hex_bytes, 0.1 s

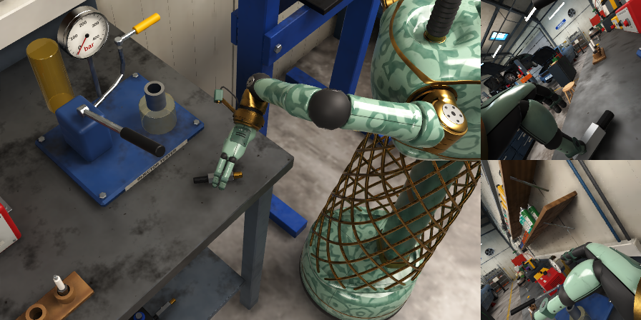R 18 646 971, -25 9 -96, -97 -8 25, 81, tips 13 -10 103, 18 89 104, 3 90 105. L -16 961 639, -27 90 -33, 17 39 91, 55, tips 13 2 104, 20 -66 105, 5 -66 105. Camera 1011, 2 82 58, 100 -2 0

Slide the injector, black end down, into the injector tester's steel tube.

8087F07F48018008000008008008008008008008008008007F28397D38247ED7745098007AD806800800800800800800
